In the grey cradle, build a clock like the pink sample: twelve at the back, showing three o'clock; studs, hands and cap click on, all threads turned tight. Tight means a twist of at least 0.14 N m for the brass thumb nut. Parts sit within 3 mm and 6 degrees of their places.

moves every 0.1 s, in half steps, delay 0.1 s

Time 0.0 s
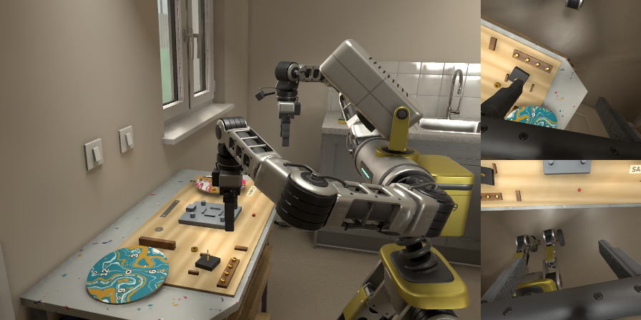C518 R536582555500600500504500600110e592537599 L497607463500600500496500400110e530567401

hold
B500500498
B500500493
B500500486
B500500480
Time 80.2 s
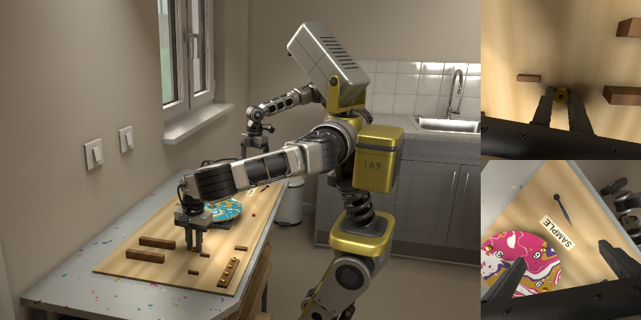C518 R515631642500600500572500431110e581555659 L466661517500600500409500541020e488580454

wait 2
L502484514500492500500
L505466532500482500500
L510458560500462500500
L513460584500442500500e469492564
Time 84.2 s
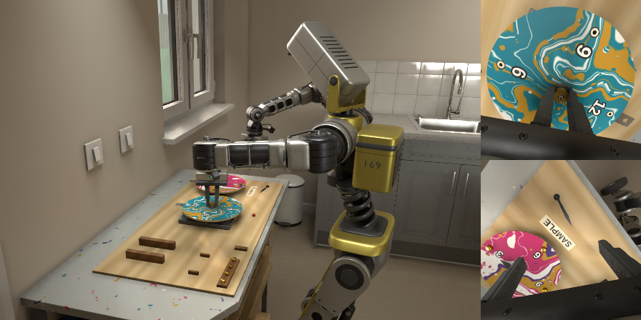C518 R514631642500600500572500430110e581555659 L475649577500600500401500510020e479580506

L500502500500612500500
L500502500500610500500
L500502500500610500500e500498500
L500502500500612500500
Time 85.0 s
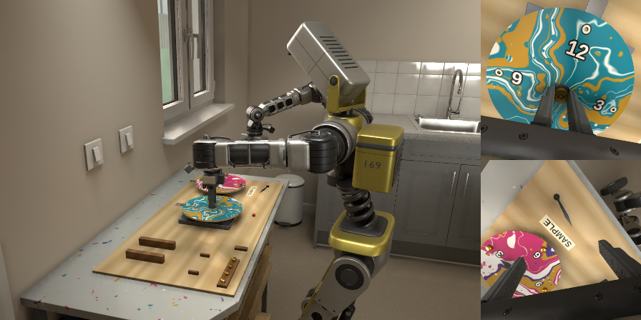C518 R514631642500600500572500430110e581555659 L475649577500600500522500598020e479579506

L498502501500612500500e500498500
L500502500500608500500
L500502500500592500500
L500502500500570500500
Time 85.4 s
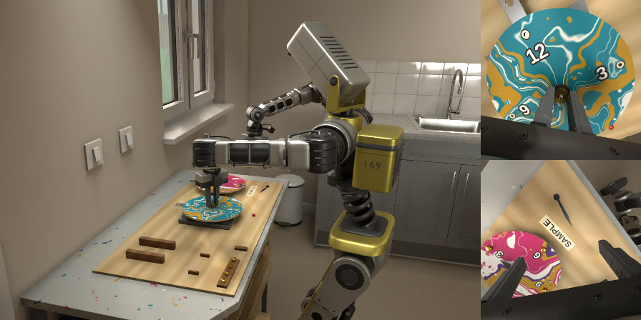C518 R514631642500600500572500430110e581555659 L475649577500600500587500549020e479579507

L500502500500540500500
hold
hold
hold
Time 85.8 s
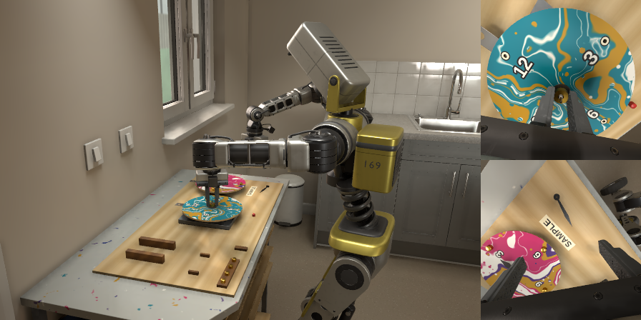C518 R514631642500600500572500431110e581555659 L475649577500600500598500518020e479579506

L500502500500500500510
hold
hold
hold
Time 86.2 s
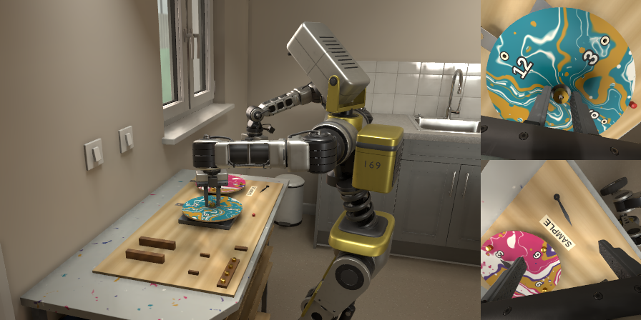C518 R514631642500600500572500430110e581555659 L475650577500600500599500517030e479579506

L498500501500482500500e500494500
L498500501500450500500
L501498502500422500500
L500498500500404500500e500500500
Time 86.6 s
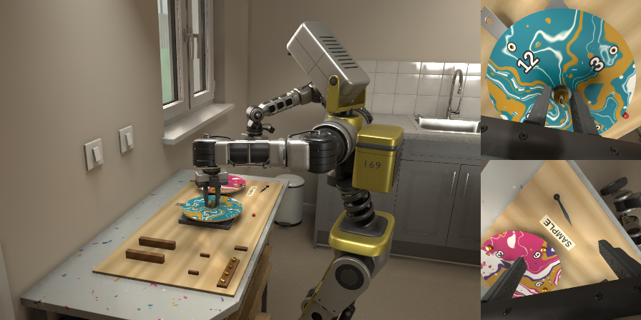C518 R514631642500600500572500430110e581555659 L475650577500600500591500542030e479579507

L500500500500396500500
L500500500500394500500
L500500500500394500500e499496498
L500500500500396500500
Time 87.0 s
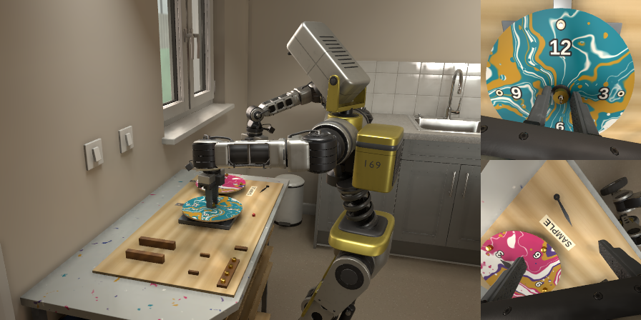C518 R514631642500600500572500430110e581555659 L475649577500600500535500594030e479579506

L500498500500396500500
L500498500500394500500
L500500500498394501500e501496502
L500500500498394501500
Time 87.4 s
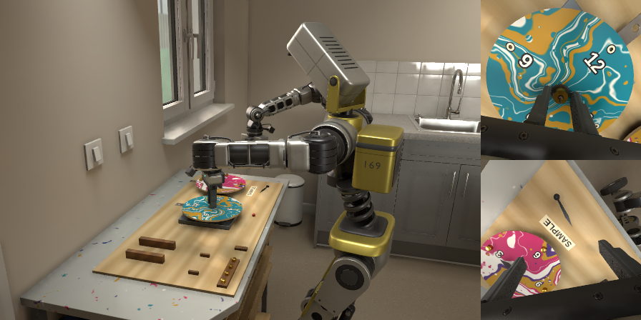C518 R514631642500600500572500431110e581555659 L475649577500600500457500590030e479579506

L500498500500394500500
L500500500500394500500
L500500500500394500500
L500500500500396500500e500500500
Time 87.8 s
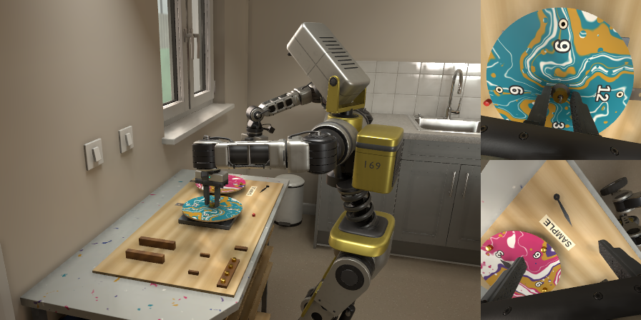C518 R514631642500600500572500431110e581555659 L475649577500600500405500532030e479580506

L500500500500396500500
L500500500500394500500
L502500499500394500500e500500500
L500498500500394500500
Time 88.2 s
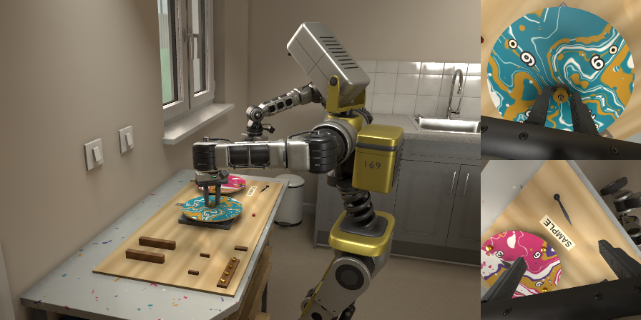C518 R514631642500600500572500430110e581555659 L475649577500600500411500454030e479580506

L500498500500394500500
L500500500500394500500e500500500
L500500500500396500500
L500498500500396500500
